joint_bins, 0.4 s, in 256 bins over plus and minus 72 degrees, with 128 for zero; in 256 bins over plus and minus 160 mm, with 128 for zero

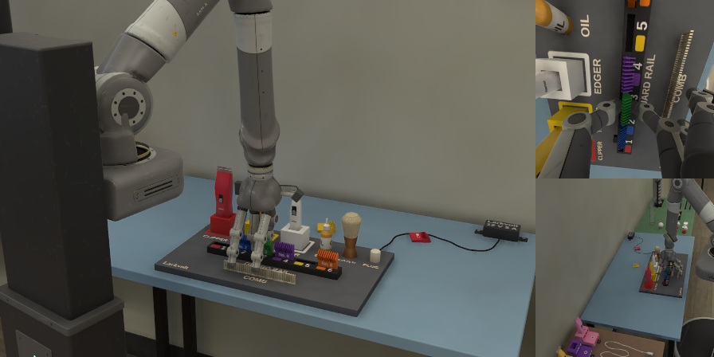R joints 13 40 0 136 31 2 121, 411 -77 57, 5 0 -100, -97 -24 -5, 5, tips 0 -15 176, 30 106 171, 0 13 178, -30 106 171. Torso joints 868. Base. Camera -718 -968 732, 74 58 -33, 61 -79 0

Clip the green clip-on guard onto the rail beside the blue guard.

128 128 128 128 128 128 128 14 128 122 129 128 128 128 128 136 130 128 128 128 128 128 128 128
